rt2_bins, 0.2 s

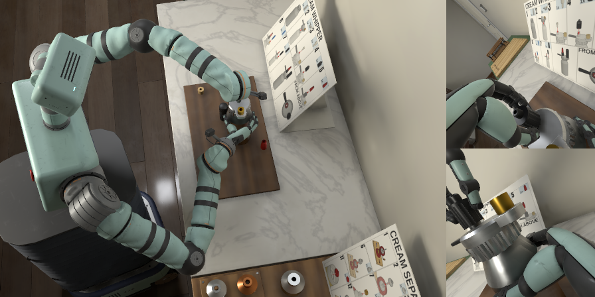R 574 -33 133, 30 92 -24, 95 -31 0, 76, tips 13 -5 104, 18 83 105, 4 83 106. L 579 -16 237, 2 1 -100, -37 -93 -1, 33, tips 12 -16 104, 20 -62 105, 6 -62 105. Base. Camera 235 -810 1469, 16 45 -88, 92 -38 -3

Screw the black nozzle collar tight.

0 128 128 128 128 128 128 63 128 128 128 128 128 128 128 128 128 128 129 128 128 128 130 177 128 124 128 128 131 128 128 131 128 128 128 128
